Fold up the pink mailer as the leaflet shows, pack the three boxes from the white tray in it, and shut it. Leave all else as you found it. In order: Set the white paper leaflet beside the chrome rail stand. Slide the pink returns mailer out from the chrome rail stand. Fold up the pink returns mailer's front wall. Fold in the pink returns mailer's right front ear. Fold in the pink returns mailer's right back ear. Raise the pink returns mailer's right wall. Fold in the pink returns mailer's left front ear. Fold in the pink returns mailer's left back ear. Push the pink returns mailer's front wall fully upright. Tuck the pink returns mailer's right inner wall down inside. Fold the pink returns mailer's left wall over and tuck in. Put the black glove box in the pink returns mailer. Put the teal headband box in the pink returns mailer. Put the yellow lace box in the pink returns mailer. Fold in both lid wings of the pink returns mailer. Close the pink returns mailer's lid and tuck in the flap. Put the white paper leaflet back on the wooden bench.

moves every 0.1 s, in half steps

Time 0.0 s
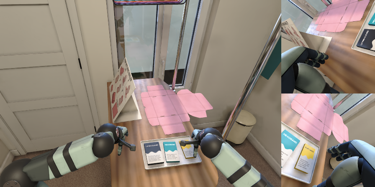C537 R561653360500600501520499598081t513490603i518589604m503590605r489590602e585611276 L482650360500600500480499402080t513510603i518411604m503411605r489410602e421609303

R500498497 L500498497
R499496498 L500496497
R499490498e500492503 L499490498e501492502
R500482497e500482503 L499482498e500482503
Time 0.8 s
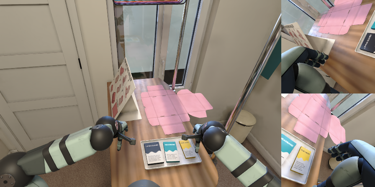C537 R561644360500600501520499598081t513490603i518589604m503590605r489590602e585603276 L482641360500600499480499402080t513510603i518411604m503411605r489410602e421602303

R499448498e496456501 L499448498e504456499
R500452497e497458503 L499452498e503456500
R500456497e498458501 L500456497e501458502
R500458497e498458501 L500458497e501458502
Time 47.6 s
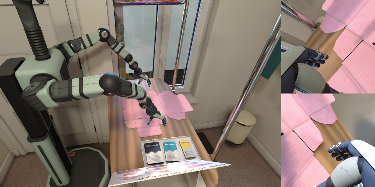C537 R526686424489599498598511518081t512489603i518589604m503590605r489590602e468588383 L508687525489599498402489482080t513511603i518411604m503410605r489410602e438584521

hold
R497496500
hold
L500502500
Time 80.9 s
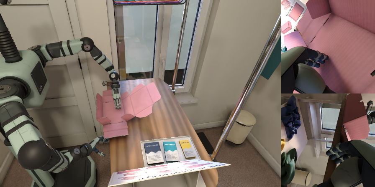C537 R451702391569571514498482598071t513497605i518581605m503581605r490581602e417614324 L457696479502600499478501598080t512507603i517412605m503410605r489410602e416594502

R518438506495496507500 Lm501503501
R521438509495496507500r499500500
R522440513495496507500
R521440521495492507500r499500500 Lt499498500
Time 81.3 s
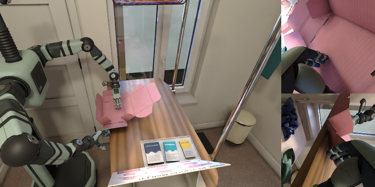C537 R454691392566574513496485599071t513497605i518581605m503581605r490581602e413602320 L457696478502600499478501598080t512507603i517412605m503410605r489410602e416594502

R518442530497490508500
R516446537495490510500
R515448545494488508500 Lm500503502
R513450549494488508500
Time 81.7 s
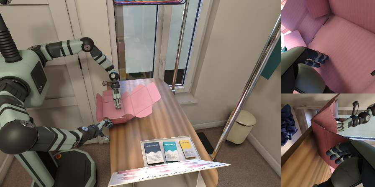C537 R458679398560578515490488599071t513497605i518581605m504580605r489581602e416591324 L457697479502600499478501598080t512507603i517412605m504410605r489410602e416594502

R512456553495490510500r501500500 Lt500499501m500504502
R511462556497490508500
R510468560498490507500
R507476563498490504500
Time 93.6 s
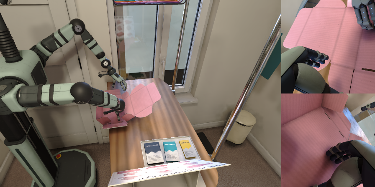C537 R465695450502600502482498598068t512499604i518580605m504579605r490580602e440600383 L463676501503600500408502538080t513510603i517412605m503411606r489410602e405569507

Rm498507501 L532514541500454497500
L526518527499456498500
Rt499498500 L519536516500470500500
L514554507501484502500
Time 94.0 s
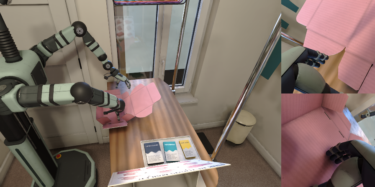C537 R464695450502600502482498598068t512499604i518580605m503579605r490580602e440600383 L468679507504600500401504511080t513510603i517412605m503411606r489410602e408573506

L510566505501492504500
L503566503501494504500
L484550506500498503500
L465530509500502500500
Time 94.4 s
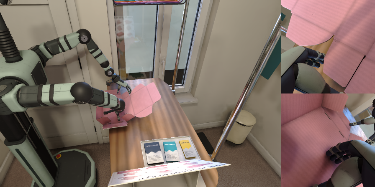C537 R465695450502600502482498598068t512499604i518580605m503579605r490580602e440599383 L469693508501600500400501505080t513510603i517411604m503411606r489410602e412583507

L454504505500506500500
L448486492500510503500
L447470482500512503500i502504502
L447466472500514503500
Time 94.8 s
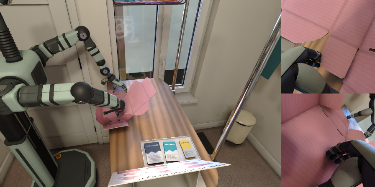C537 R464695450502600502482498598070t512498604i518580605m504580605r490580602e440599383 L460690508502600501401502510080t513510603i515407602m503411606r489410602e409578509

L453468451500524503500i503506503
Rt501500500m497506501 L465472432501534502500i503505502
L484486429501546502500i503503501
Rm497506501 L502502438501554502500
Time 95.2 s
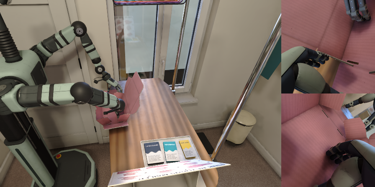C537 R464695450502600502482498598070t512498604i518580605m504580605r490580602e440600383 L452685498501600501404501528080t513510603i517414605m503411606r489410602e408572505

Rt501500500 L517520446500554500500i503498500
L523532454500548500500i502495499
L524536469500540500500i500495498
Rt502501501m496504501 L521526485500530500500i499497499
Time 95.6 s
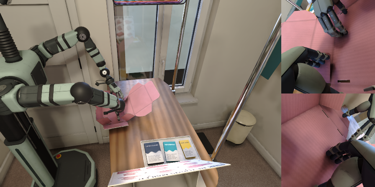C537 R464695450502600502482498598070t512498604i518580605m504581605r490580602e440600383 L457691487501600501423500564080t512510603i519413605m503411606r489410602e412580503

L512482514500516500500i498497499
L502432536501508502500t500499500i499500500m500501499r500501500
Ri500499500m498503500 L487400525508516509500t500496501i499505500m500505499r500505500
Rt500505500i500496500m500499500 L479398500515530514500t500492501i500509501m500508500r500508500
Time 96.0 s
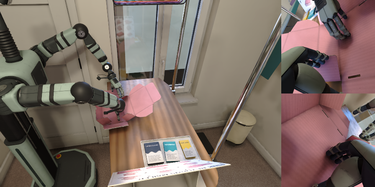C537 R464695450502600502482498598070t512498605i518580605m503581605r490580602e440599383 L458682491500600502429499571080t513509604i518412605m503412605r490411602e409572503

Rt501511501i499493501m500497500 L489434491513542515500t500490501i500511500m500510500r500510500
Rt501515501i499493501m500496501 L505474490505548515500t500489500i500510500m500511500r500511500
Rt501512501i500495501 L523498493499548514500t500489500i500511500m500511500r500511500
Rt501510501i500496501 L536500496500548513500t500489500i500511500m500511500r500511500
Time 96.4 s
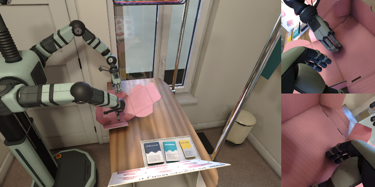C537 R465695450502600501482499598067t512500605i518577606m503581605r490580602e440599383 L457670489491599510459487590057t513496604i518427605m503425605r490425602e409570500

Rt501508500m500496500 L548500498500550513500t500489500i500511500m500511500r500511500
Rt500506500i499498500m500498500 L556500497499548511500t500488500i500510500m500511500r500512500
Rt500505500i499499500 L540500500501528507500t500490500i500505500m500505500r500505500
Rt500504500i499499500m500499500 L515500503501510502500t500497500i500504500m500505500r500505500
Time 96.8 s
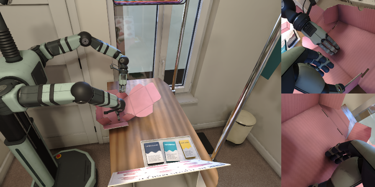C537 R465695450502600501482499598065t513501605i518577606m504579605r490580602e440599383 L466671489487598513489486598034t513485605i518439606m503437605r490437602e414586503

Rt500503500i499500500 Lt500497500m500503500r500503500
Rt500502500 Lt500496499i500505499
Rt500500501i499501500m500500501 L498502501500498500500t500499500i500502500m500501500
L488526510500494500500r500502500
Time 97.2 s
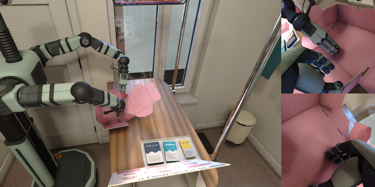C537 R465695450502600502482499598065t512501605i518577606m503579605r490580602e440599383 L467671489487598514491485598025t513480604i518443605m503440605r490441602e414587504

L474552519500490500500t500495499i500503499m500502499r500503500
L477558517t500499500i500501500m500501500r500501500
Rt500502500 L488550510t500496500i500503500m500504500r500503500
R496516493t500506500i500498500m500499500 L495530504t500497501i500503501m500504501r500505500
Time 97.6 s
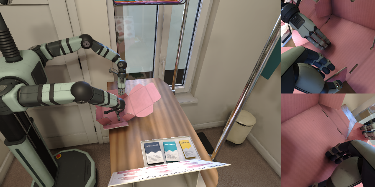C537 R465695450502600501483499598065t513500605i518578606m504578605r490580602e440599383 L463681492486598513487485598022t513478604i518445605m503442605r490443602e415591504

R495516491498498501500t500507500i500497500 Lt500496500i500504500m500504500
R489514491i500498500 Lt500496500i500505500m500505500r500506500
R485512489497496500500t500504500i500499500 Lt500495500i500506500m500505500r500506500
R482510489t500502500m500500501 Li500505500m500505500r500506500
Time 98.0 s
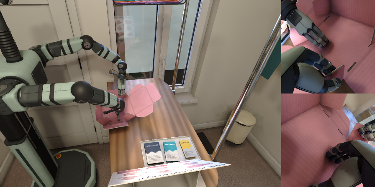C537 R464695449503600501481499598064t511502605i517578605m503579605r490580602e440598383 L463683493486598513487485598012t513473605i518450606m504448605r490450602e415591504

R481510490497496503500t501501500i501500500 Lt500496500i500506500m500505500r500506500
R482508492t502499500 L496498498t500495500i500506500m500505500r500506500
R485508492498496501500 Lt500495500i500505500m500505500
R492508494t501498500i500501500 L502498499t500495500m500505500
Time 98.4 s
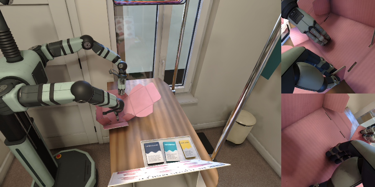C537 R462695449502600501479499598064t511502605i518578605m502579605r490580602e440598383 L463683492486598513487485598002t513469605i518455606m504454605r490456603e415591504

R502508496 L510500499t500493498i500506498m500501499r500502499
R513508500497500503500m501500500 L520500501t502482492i499512495m500503497r500504498
R525508502 L528500502t503472485i498518491m500506495r501505498
R538506504 L538500501t504470483i497519490m500507496r501505498
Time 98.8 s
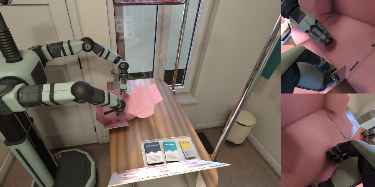C537 R465695449501600501478499598065t514501605i518579605m504579605r490580602e440599384 L467683493486598513487485598000t513467604i518457606m503456604r489457602e415596506

R541506504t499499500 L539498503t504471484i497519490
R527506503 L525498502m501506498
Lt503472485i497520490
hold
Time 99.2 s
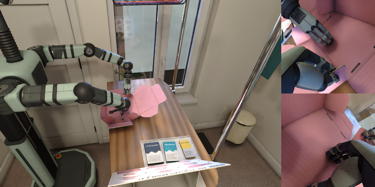C537 R471695451501600501478499598066t514500605i518579605m504579604r490580602e440602387 L473683493486598513486485598000t513467604i518457606m503457604r490458602e415604507

L496498498
hold
hold
R495508494 L497496500
R489512494498504501500 L499494498500502500500
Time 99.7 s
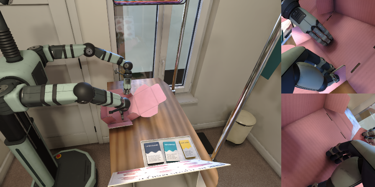C537 R471695451502600501478499598066t514501605i517579605m503579605r490580602e440602387 L473683493486598513487485598000t513467604i518457606m504457604r490458602e415604507

R488514495 L499494498500504500500
R486516493498504501500 L499496496502506499500
R489516494497504503500 L487500490504508489500
R491516492497502508500 L471504488504510478500
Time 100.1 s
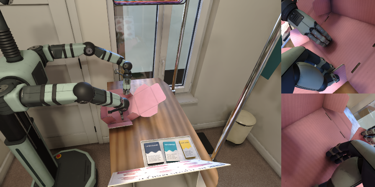C537 R470695451502600501481499598066t511500605i517578605m503579604r490580602e440602386 L473683492490598514491485598000t514467604i518456606m504457604r490459602e416602505

R492514494496500511500 L458510488506510474500
R492514494495500512500 L453516488508512472500
R495514494494500521500 L452528491510514465500i498521489m500503498
R496514495491500529500 L455536491513514457500
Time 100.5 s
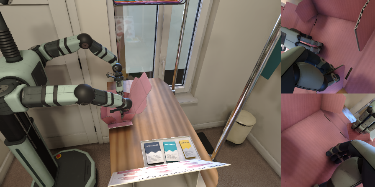C537 R470695451490599499481499598067t511500605i517579605m502579604r490580602e440605388 L464686490519596521496480598000t514466604i517456606m504458603r490461601e416585493

R497512497489500533500 L462542493515514453500e499482450
R497512497489500533500t501500500 L472542495516514454500t501472485i498522489m500502500
R495512497t500499500i500501500m502500502 L483532499512510471500
R489510496496500501500 L493526501m500501501
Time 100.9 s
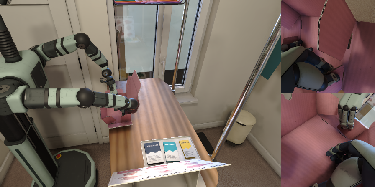C537 R470695451476597497482499598067t512499605i517579605m503579605r489581602e438614393 L460690490547584527497471596000t515467604i518456606m503459603r490462601e416582484

R489508496496498490500r500499501 L497526500
R490502495497498487500 L500524500
R493496495498498489500 L502522499500500503500
R495488497500498487500t500499500i500501500m501501501r500501500
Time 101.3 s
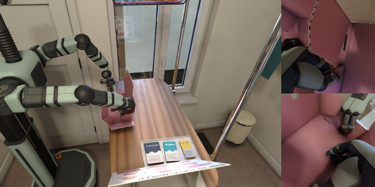C537 R469694450485599497482500598068t512499605i517580605m504580606r490580603e439607389 L460692490547584527496471596000t515466604i518456606m503459604r490462601e416583484

R485452495501500486500e502434466
R474414491501504483500m500501500e498402449 Lt502472485i498520490m501504497r500501500
R457398487503504482500
R437406483504504483500
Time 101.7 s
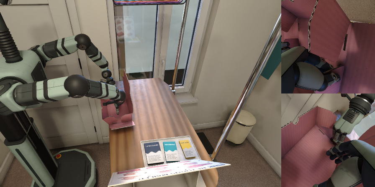C537 R463677448498600500484500599070t512498605i517581605m504581606r490581602e439589380 L460692490547584527496471596000t516467604i517456606m504459603r490462601e416583484

R411442479511502491500
R383486474518500500500
R373512475522500504500
R381522481522498504500
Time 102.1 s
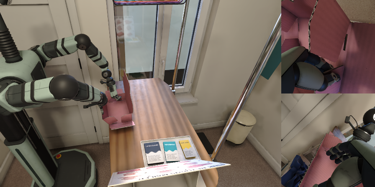C537 R439674443500599513485487598070t512498605i517581605m504581606r490581602e435580365 L460692490546584527497471596000t516467604i517456606m504459603r490463601e417583484

R413552501514498504500e513558478
R453584519e524578519
R490568522
R515530514
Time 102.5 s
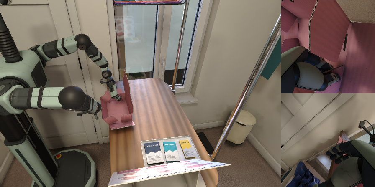C537 R431687446499599517485483597070t512498605i517581605m504581606r490581602e438592365 L460692490546584527497471596000t516467604i517456606m504459603r490463601e417583484

R531508508
R539504509
R539502509
R531500508r499500500 L497516500498500501500
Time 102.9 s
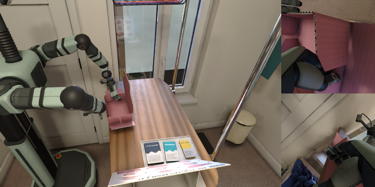C537 R437687447499599517484483597070t512498605i517581605m504581606r490581602e439593367 L460692490546584527497471596000t516467604i517456606m504459603r490463601e417583484

R518500506 L496518498502500487500
L493520498508500472500
Rr498500499 L493520498508500464500e505518515
R500500500 L493522498508500464500e505524530
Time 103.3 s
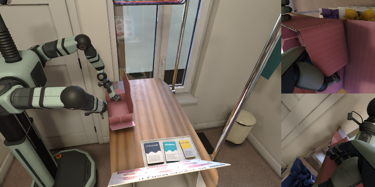C537 R440687447499598517484483597070t512498605i517581605m504581606r490581602e439593368 L460692490564571531490468594000t515467604i517457606m504459603r490463601e417584485

R492500491 L496520498506500476500
R482500476
R476500457 L496522493
R477498443r501500501
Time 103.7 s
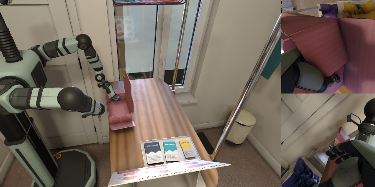C537 R436687441499599517485483597070t512498605i517581605m504581606r489581601e438592364 L460692491568566532489467594000t514468604i518457605m504459603r490462601e417585487

R484496432501502492500
R494494426501506480500
R500492418500508476500
R505492408500506476500e457490408
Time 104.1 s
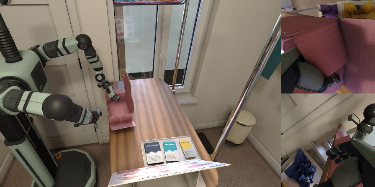C537 R435686427511598517486484598070t512498605i517581605m504581606r490581602e433589350 L460692491568567532489467594000t514468604i518457605m504459603r490462601e417585487

R512490400500506476500 L498520491
R515490398500508476500
R519492399502508472500
R524494403501510467500
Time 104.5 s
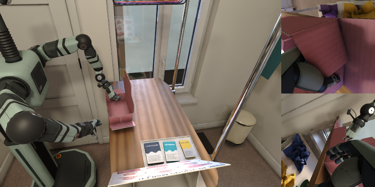C537 R440684402534592517489486598070t512498605i517581605m504581606r490581602e420589328 L460692490567567532489467594000t514468604i518457605m504459603r490463601e417585487

R531496402501512465500
R535498403502512466500
R525500437502508477500
hold
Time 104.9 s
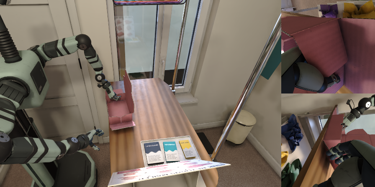C537 R446683386552584516493486599070t512498605i517581605m504581606r490581602e403593314 L460692490568566532489467594000t514468604i518457606m504459603r490463601e417585487

R503500500
hold
hold
R518528490496502498500
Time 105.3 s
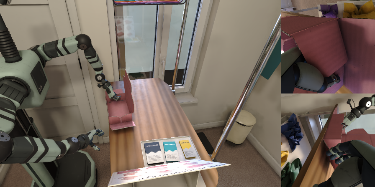C537 R447683386553584515494486599070t512498605i517581605m504581606r490581602e403593314 L460692490568567532489467594000t514468604i518457605m504459603r490463601e417585487

R535552483492504497500
R546552486492506497500
R556534497492506497500
R573516511
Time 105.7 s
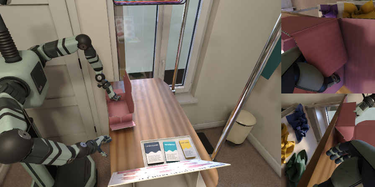C537 R456693383555583508497492600070t512498605i517581605m504581606r490581602e412597319 L460692490567567532489467594000t514468604i518457605m504459603r490463601e417585487

R585504522
R589498524
R583496523
R561482521502496499500e522500526
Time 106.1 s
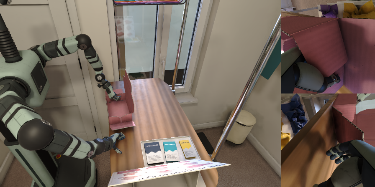C537 R476693388555583508497492600070t512498605i517581605m504581606r490581602e423598329 L460692490567567532489467594000t514468604i518457605m504459603r490463601e417585487

R537466521506490498500
R522450523507488499500
R512440529507488499500
R502440536506488500500
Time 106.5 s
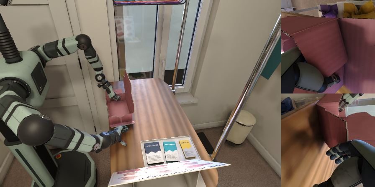C537 R480681394555582517488487598070t512498605i517581605m504581606r490581602e423594331 L460692490567567532489467594000t514468604i518457605m504459603r490463601e417585487

R494446542501488502500
R492450549498490501500
R490456553497490503500
R489464552496490501500
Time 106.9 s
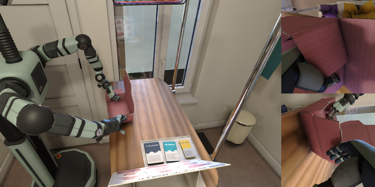C537 R478672403553582521481488597070t512498605i517581605m504581606r490581602e424587334 L460692490567567532489467594000t514468604i518457605m504459603r490463601e417585487

R491472550496490501500m499500499
R491480550498492501500
R492484549498492501500e514492522
R492490546497492500500e517496525
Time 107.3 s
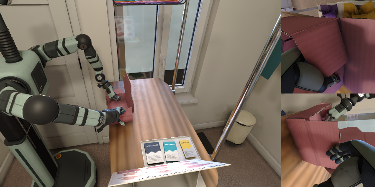C537 R476667414551583522475490596070t512498605i517581605m503580605r490581602e426583340 L460692491567567532489467594000t514468604i518457605m504459603r490463601e417585487

R491494545497492500500m500501500
R490498546497492500500
R491500550500494500500t500501500i500499500m500499500r500499500
R492504558503494500500t500502500r500498500
